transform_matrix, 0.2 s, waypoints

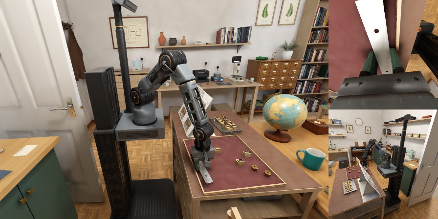R 343 -309 27, 0 -1 -100, -99 -11 0, 34. Base. Camera 153 -907 574, 3 93 -38, 100 -5 -3
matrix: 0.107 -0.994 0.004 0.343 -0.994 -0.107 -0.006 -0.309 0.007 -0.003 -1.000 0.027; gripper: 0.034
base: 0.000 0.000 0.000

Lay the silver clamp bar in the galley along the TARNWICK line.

matrix: 0.107 -0.994 0.005 0.343 -0.994 -0.107 -0.007 -0.309 0.007 -0.004 -1.000 0.031; gripper: 0.025
